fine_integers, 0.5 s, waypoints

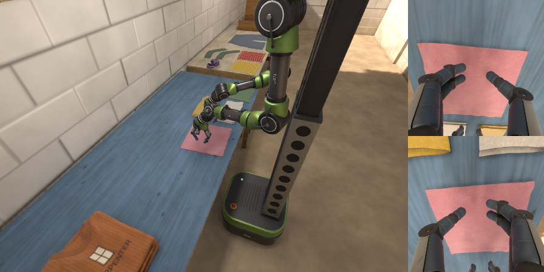R 415 -69 880, 0 0 -100, -100 -8 0, 36, tips 0 -27 145, 12 26 147, -12 26 146. L 399 134 880, 0 0 -100, 100 8 0, 36, tips 0 27 145, 12 -26 146, -12 -26 147. Base. Camera 26 976 1725, 29 -69 -67, -93 -37 -2
41466,-6895,87997,-23004,21329,8,3642,0,-2720,14527,1151,2620,14671,-1152,2645,14645,39912,13439,87960,21336,23018,-12,3635,0,2724,14545,1151,-2605,14648,-1152,-2636,14671,0,0,0

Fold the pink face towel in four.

40750,-6980,81727,-22987,21495,43,3706,0,-2722,14522,1152,2687,14668,-1152,2711,14635,39213,13860,81701,21447,22927,-26,3638,0,2805,14560,1151,-2679,14694,-1151,-2627,14676,3,-3,0
